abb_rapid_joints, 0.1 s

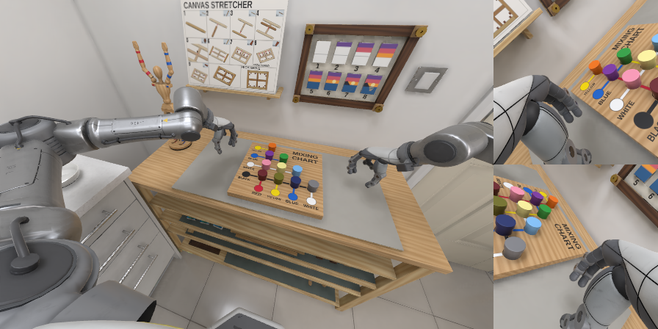R joints 65 72 -61 100 -95 51 -172, 631 -223 115, 2 1 -100, 82 57 2, 50, tips 13 18 134, 26 84 135, 7 84 135, -11 43 71. L joints 57 75 -55 125 61 -61 48, 629 267 136, 2 -1 -100, -94 35 -2, 49, tips 13 -18 134, 25 -84 136, 7 -83 135, -11 -43 71. Torso joints 624. Base. Camera 135 25 530, 71 22 -67, 30 -95 0
T_ROB_R: MoveAbsJ [65.2,71.8,-60.6,99.7,-94.8,51.2,-171.7], vmax, fine, tool0;
T_ROB_R: g_MoveTo 50.2;
T_ROB_R: Set_thumb [13.2,17.6,133.9];
T_ROB_R: Set_index [25.6,84.1,135.3];
T_ROB_R: Set_middle [6.7,83.8,135.4];
T_ROB_R: Set_ring [-10.6,43.2,71.4];
T_ROB_L: MoveAbsJ [56.9,75.4,-54.5,124.6,60.7,-61.4,47.7], vmax, fine, tool0;
T_ROB_L: g_MoveTo 49.3;
T_ROB_L: Set_thumb [13.2,-18.0,134.0];
T_ROB_L: Set_index [25.4,-83.5,135.6];
T_ROB_L: Set_middle [6.7,-83.4,135.5];
T_ROB_L: Set_ring [-10.8,-43.3,71.3];
Set_torso [624.5];
Set_base [0.0,0.0,0.0];

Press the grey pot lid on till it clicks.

T_ROB_R: MoveAbsJ [65.2,71.8,-60.6,99.7,-94.9,51.2,-171.7], vmax, fine, tool0;
T_ROB_R: g_MoveTo 50.4;
T_ROB_R: Set_thumb [12.9,17.8,133.8];
T_ROB_R: Set_index [25.6,84.6,135.2];
T_ROB_R: Set_ring [-10.6,44.0,70.8];
T_ROB_L: MoveAbsJ [55.2,79.1,-53.4,122.5,64.2,-57.9,42.7], vmax, fine, tool0;
T_ROB_L: g_MoveTo 49.4;
T_ROB_L: Set_thumb [12.8,-18.5,133.9];
T_ROB_L: Set_index [25.9,-83.2,135.3];
T_ROB_L: Set_middle [6.9,-83.5,135.3];
T_ROB_L: Set_ring [-10.8,-43.3,71.4];
Set_base [0.1,-0.1,0.0];
